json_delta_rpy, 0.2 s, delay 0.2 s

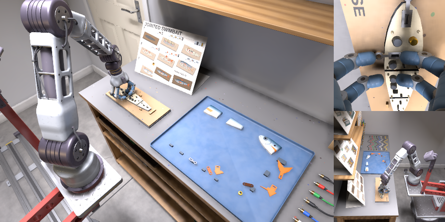R 705 209 30, 0 -13 -99, 100 0 0, 31, tips 18 -25 131, 18 22 130, -18 17 129, -18 -16 129. Base. Camera 290 -616 806, 44 54 -72, 70 -71 -9

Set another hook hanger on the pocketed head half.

{"arm": {"position": {"x": -0.1, "y": 0.0, "z": 1.9}, "grip": 0.26, "thumb": {"thumb_x": 0.0, "thumb_y": -3.7, "thumb_z": 1.3}, "index": {"index_x": 0.0, "index_y": 3.0, "index_z": 0.5}}}
